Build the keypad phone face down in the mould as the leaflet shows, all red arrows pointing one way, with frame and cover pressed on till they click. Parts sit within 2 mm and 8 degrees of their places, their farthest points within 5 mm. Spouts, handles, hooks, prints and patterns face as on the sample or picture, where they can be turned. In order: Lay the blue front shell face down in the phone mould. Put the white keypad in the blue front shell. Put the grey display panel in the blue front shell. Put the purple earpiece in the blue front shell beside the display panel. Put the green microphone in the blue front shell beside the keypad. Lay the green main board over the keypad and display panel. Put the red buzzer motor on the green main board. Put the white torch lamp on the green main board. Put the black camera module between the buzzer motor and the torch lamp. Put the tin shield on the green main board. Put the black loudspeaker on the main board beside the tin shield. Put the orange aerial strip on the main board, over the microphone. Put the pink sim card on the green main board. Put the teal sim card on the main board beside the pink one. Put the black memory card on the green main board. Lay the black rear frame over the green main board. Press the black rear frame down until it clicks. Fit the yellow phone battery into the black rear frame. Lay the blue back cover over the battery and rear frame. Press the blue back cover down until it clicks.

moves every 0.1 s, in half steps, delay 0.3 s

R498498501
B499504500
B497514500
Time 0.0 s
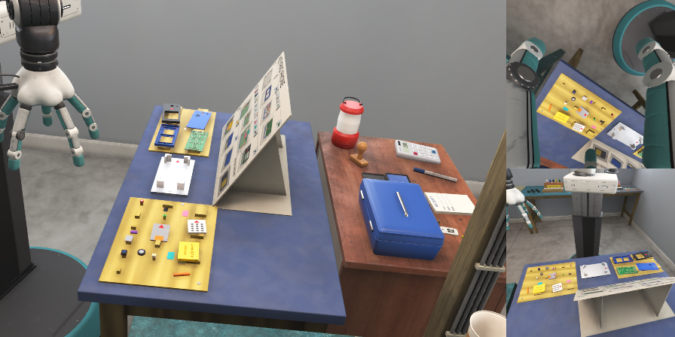C531 R421627466500600500531500595158t500410647i585472647m553573647r447573647l415472647e385486521

B493528500
B490539501
B489546501
B489547500
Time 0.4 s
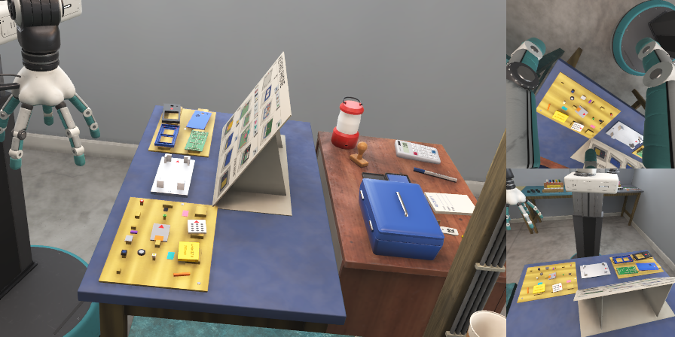C531 R421628469500600500531500595158t500410647i585472647m553573647r447573647l415472647e385486523

B490542500
B491533501
B494521501
B498509500
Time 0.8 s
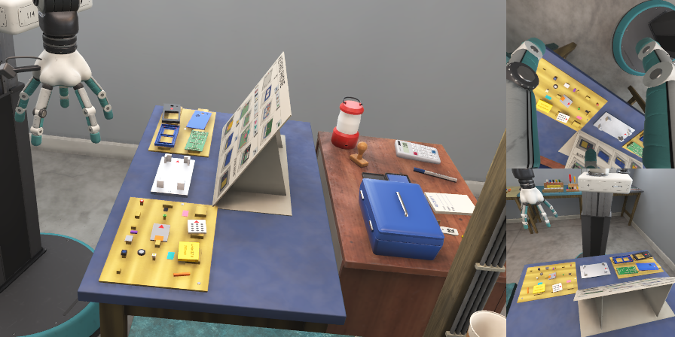C531 R423627491500600500531500595158t500410647i585472647m553573647r447573647l415472647e387486542

hold
hold
hold
hold
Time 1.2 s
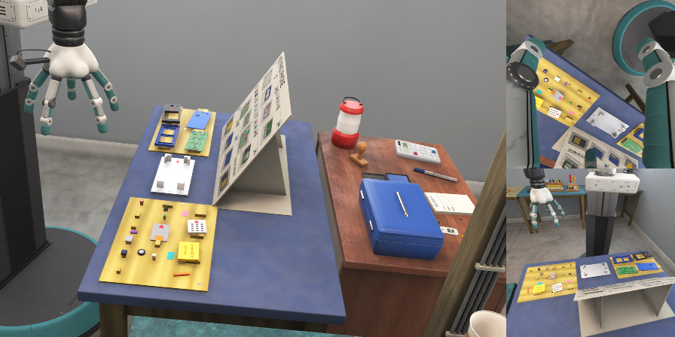C531 R423627498500600500531500595158t500410647i585472647m553573647r447573647l415472647e388487552

hold
hold
hold
hold
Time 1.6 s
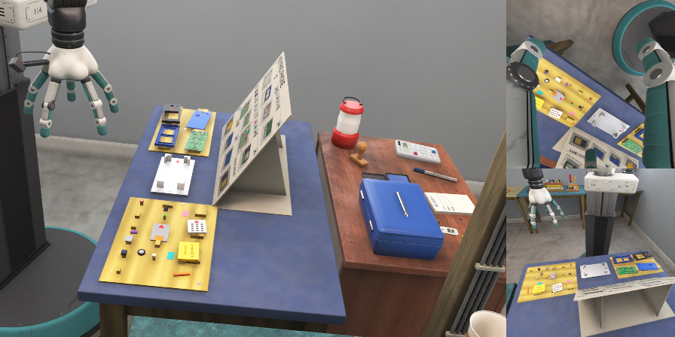C531 R423627498500600500531500595158t500410647i585472647m553573647r447573647l415472647e388486552

hold
R498504501e500506500
R498514501e500516500
R498526501e500528500
R498536501e500536500
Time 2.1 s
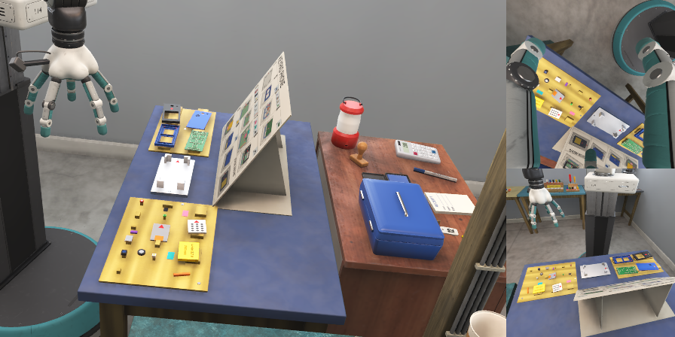C531 R423628498500600500531500595158t500410647i585472647m553573647r447573647l415472647e388487552

R499544503e501542497
R499548503e502544495
R498546501e502544495
R498542501e501542497
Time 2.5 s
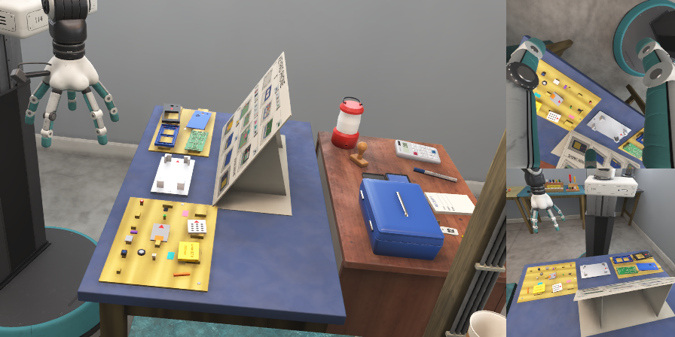C531 R423634498500600500531500595158t500410647i585472647m553573647r447573647l415472647e388492552

R498536501e499540503
R498536501e499540503
R498538501e500542500
R498538501e500540500
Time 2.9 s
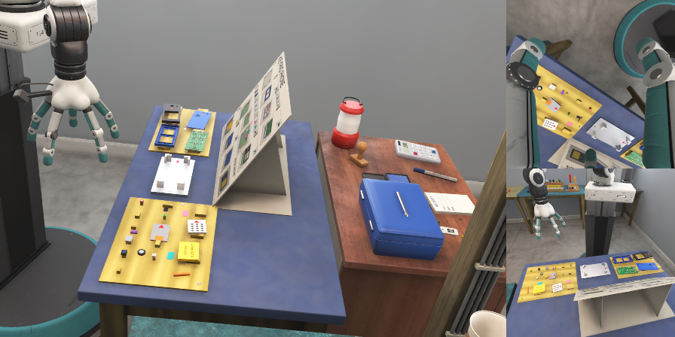C531 R423646498500600500531500595158t500410647i585472647m553573647r447573647l415472647e389504551

R498540501e500540500
R498538501e498540501
R499540503e500542500
R499540503e500542500
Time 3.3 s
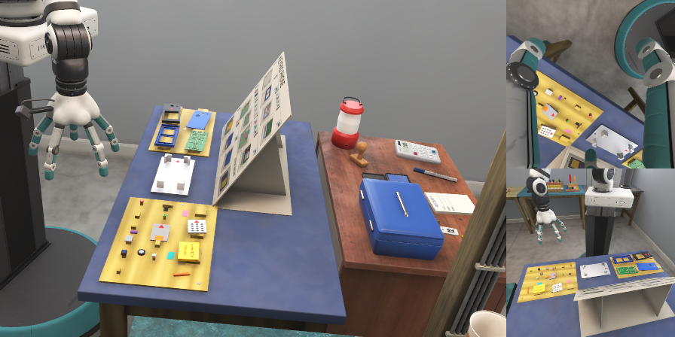C531 R423654498500600500531500595158t500410647i585472647m553573647r447573647l415472647e389512551

R498540501e500542500
R498538501e498542501
R498540501e500542500
R498540501e500542500
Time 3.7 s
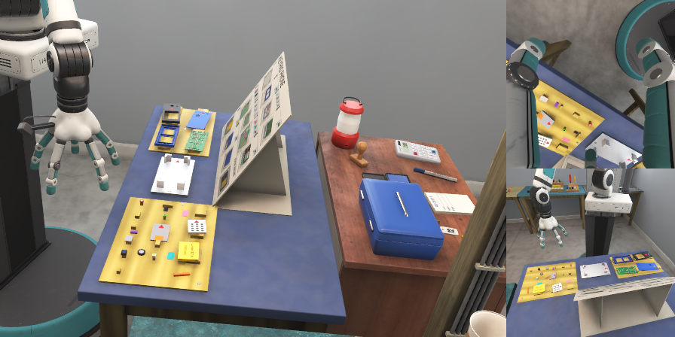C531 R424662498500600500531500595158t500410647i585472647m553573647r447573647l415472647e389519551

R498540501e500542500
R498540501e500542500
R498538501e499540503
R498530501e496538506
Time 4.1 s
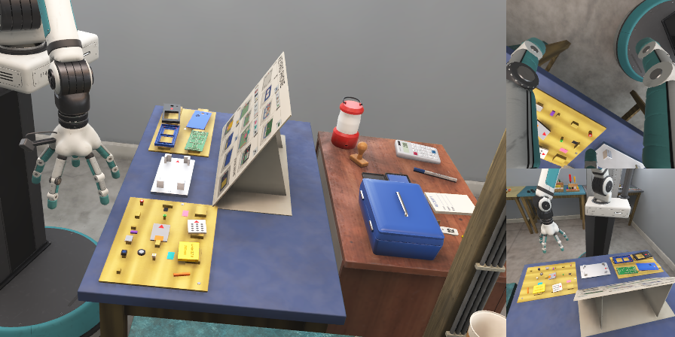C531 R423672498500600500531500595158t500410647i585472647m553573647r447573647l415472647e388531551

R499520503e494530508
R499510503
hold
hold
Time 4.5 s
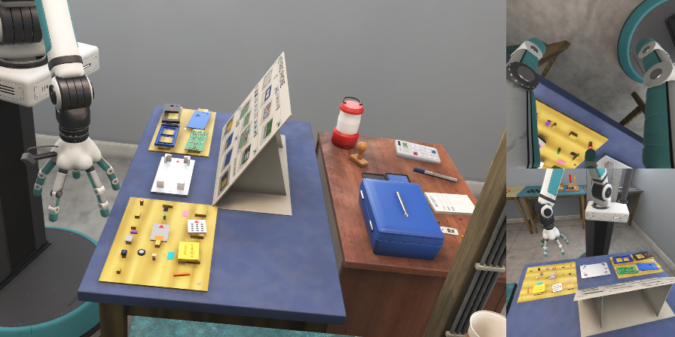C531 R423679498500600500531500595158t500410647i585472647m553573647r447573647l415472647e388538552

hold
hold
hold
Ri505498498l495498498
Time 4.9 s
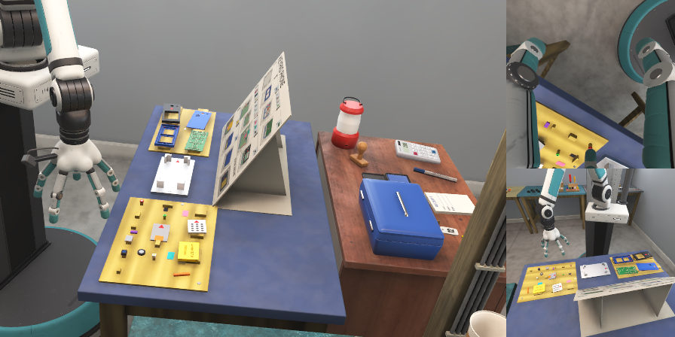C531 R424680498500600500531500595158t500410647i585472647m553573647r447573647l415472647e388539552

Ri514496493l486496493
Ri518494490l482494490
Ri520494486l480494486
Ri515495488l485495488
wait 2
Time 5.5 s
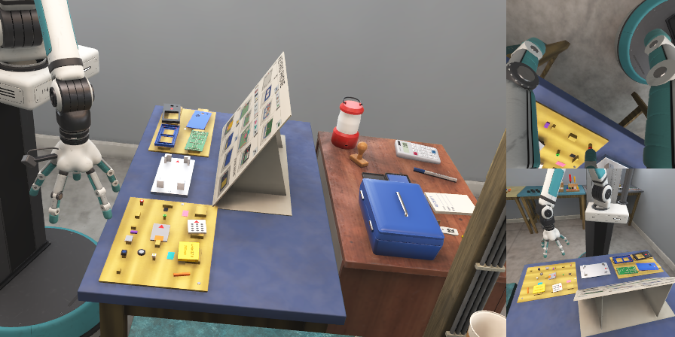C531 R424680498500600500531500595158t500410647i600467639m553573647r447573647l400467639e388539552

hold
R503500514500502500500t500502500m499498500r501498500
R506500530500506500500t500505500m497496500r503496500
R511498543500508500500t500508500m495493500r505493500
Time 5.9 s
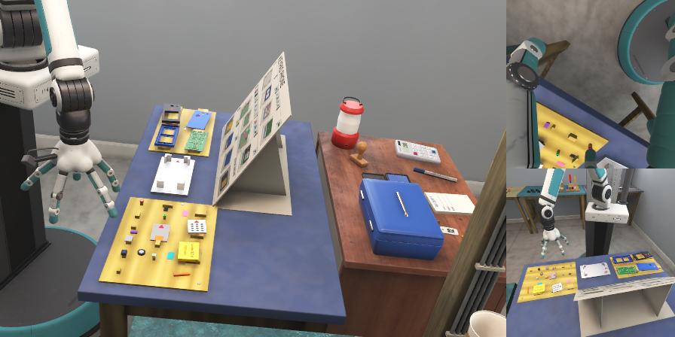C531 R424680498500600500531500595158t500410647i612464630m553573647r447573647l388464630e388539552

R513498550500510500500t500510500m494492500r506492500
R518498557500514500500t500510500m494492500r506492500
R520498565500516500500t500508500m494492500r506492500
R519498567500518500500t500506500m494492500r506492500
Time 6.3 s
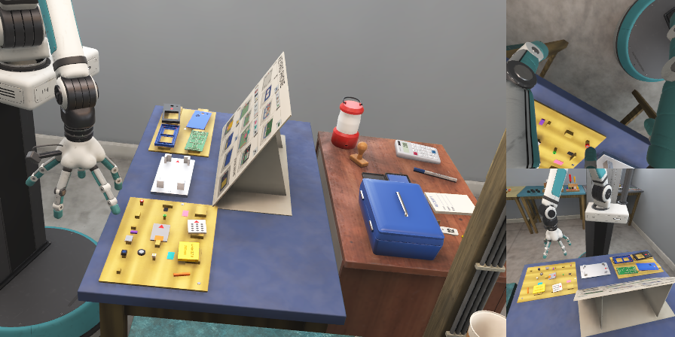C531 R425680505500600500535500594149t500417647i612464629m548567647r452567647l388464629e389537556

R519500567500520500500t500505500m494491500r506491500
R519498567500522500500t500506500m494491500r506491500
R519498567503522501500t500507500m494491500r506491500
R519500567502524499500t500508500m493491500r507491500
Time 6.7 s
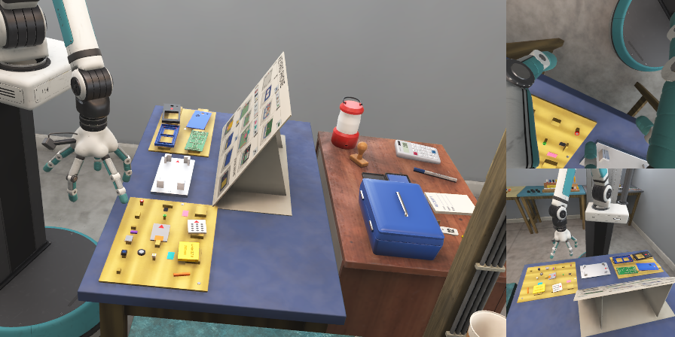C531 R429680517499600499545501589128t500427647i612464629m542558647r458558647l388464629e389535562

R521500567500524500500t500508500m493491500r507491500
R519498567500524500500t500508500m493491500r507491500
R519498567502526499500t500508500m496495500r504495500
R519500567503528501500t500508500m497496500r503496500
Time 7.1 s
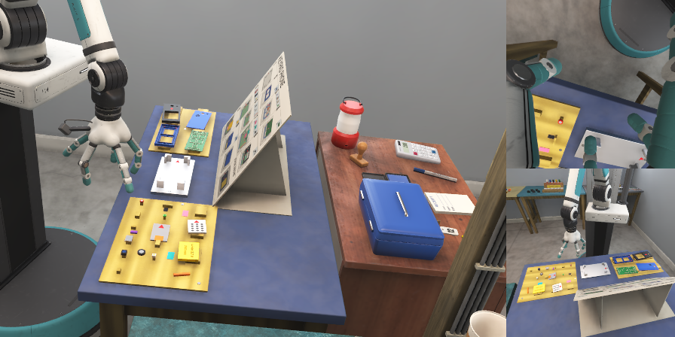C531 R435680533499600500562501579101t500437647i612464629m533546647r467546647l388464629e391533570

R519500567503528501500t500509500m497496500r503496500
R521498567502526499500t500505500
R521498567500526500500t500506500
R519498567500528500500t500504499m498497499r502498499
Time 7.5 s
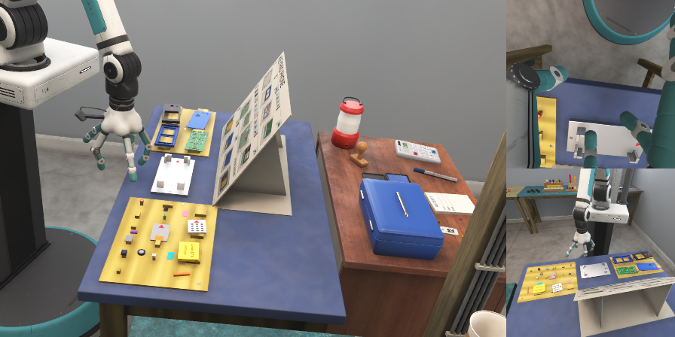C531 R439680548498600500576502565083t500447647i612464629m528539647r472539647l388464629e392532576

R519498567502528499500t500510498i498501502m495493498r505493498l502501502
R518498566502526499500t500502500i501500500m500501500r500501500l499500500
R518500566503526501500r498502500
R518500566503526501500
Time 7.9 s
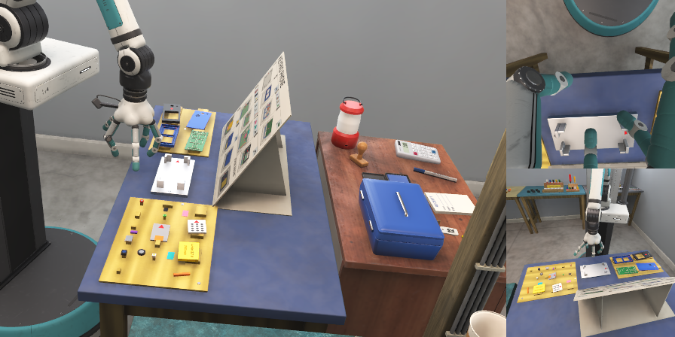C531 R444680563498600500588502548072t500454646i612464629m525535647r475535647l388464629e394532581

R520498565502524499500
R520498565502524499500
R521498567502522499500
R519500567502522499500
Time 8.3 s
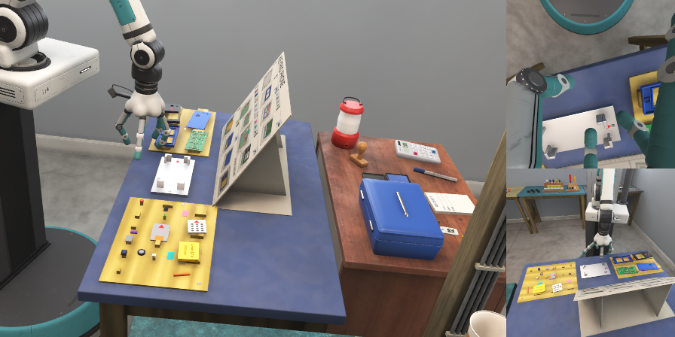C531 R449680577497600501595502530072t500456647i613463629m526536647r474536646l387463629e396532587

R518500566502520499500
R518502564502518499500
R517506562502516499500
R517510555502514499500
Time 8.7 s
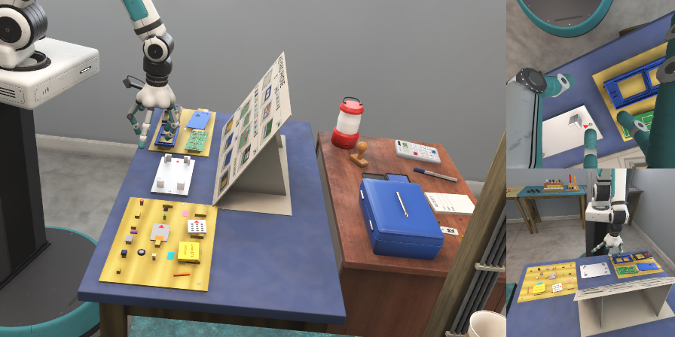C531 R453680590498600502599502516073t500455647i613463629m526536647r474536646l387463629e398533591

R514514548502510499500
R510520537502508499500
R506522523
R502520512502502499500
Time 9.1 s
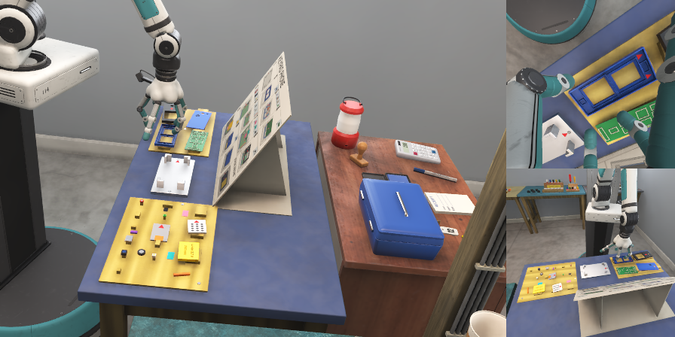C531 R458682605498600503600502502073t500455647i613463629m526536647r474536646l387463629e403535597

R499516504
R498510501
R498502501500500500500
hold
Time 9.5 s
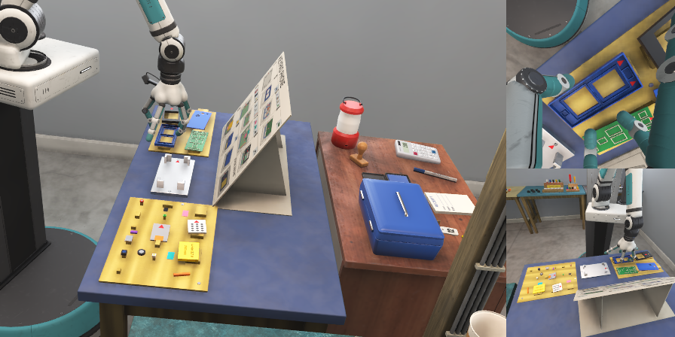C531 R459687610498600503600502499073t500455647i613463629m526536647r474536646l387463629e407538599

hold
hold
hold
R497496497
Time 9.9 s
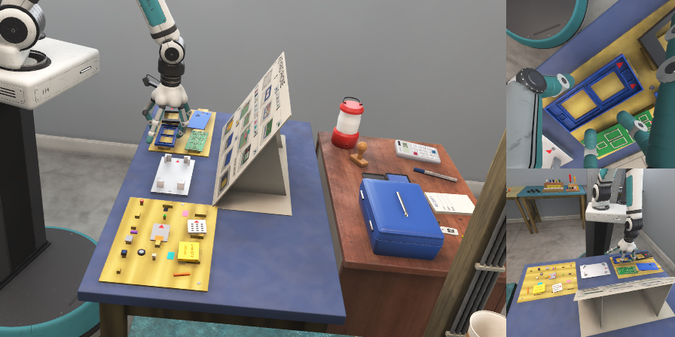C531 R459688610498600503600502499073t500455647i613463629m526536647r474536646l387463629e408538599

hold
hold
R497498499
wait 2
R499512498
R501524497
R501528497
R501522497
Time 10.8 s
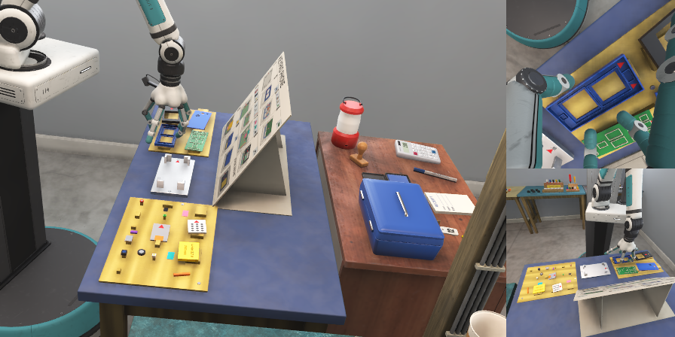C531 R459688610498600503600502499073t500455647i613463629m526536647r474536646l387463629e408539599

R499512496
hold
hold
Rt500502498m499498498r502498498
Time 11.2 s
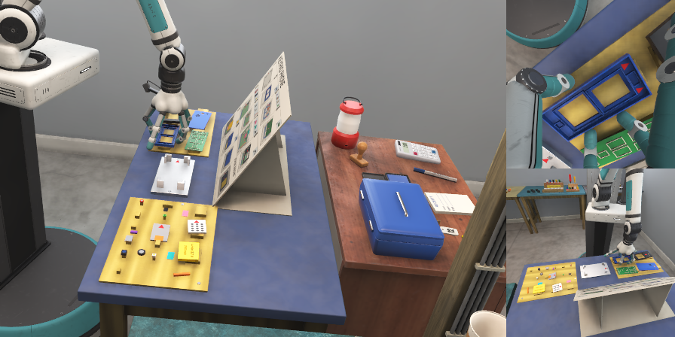C531 R460693609498600503600502499073t500455647i613463629m526536647r474536646l387463629e413542600

Rt500505494m497495494r504495494
Rt500505494
Rt500505494m498496494r503496494
Rt500502499m500499499r501499499
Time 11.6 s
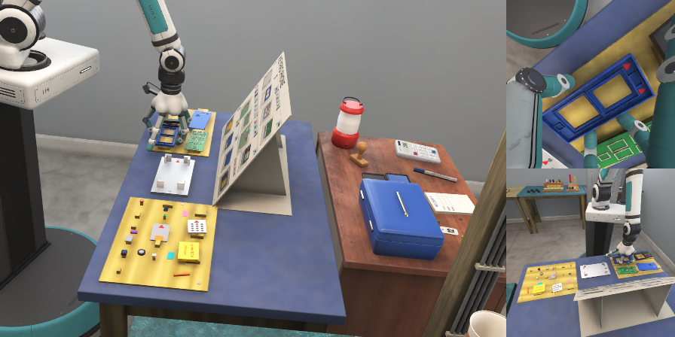C531 R460693609498600503600502499067t500458644i613463629m524534644r476533644l387463629e413542600

Rt500504500i498500502m498497500r502497500l502500502
Rt500505500i495501505l505501505
Rt500505499i494502506m497496499r502496499l506502506
Rt500505498i494502505r502496498l506502505
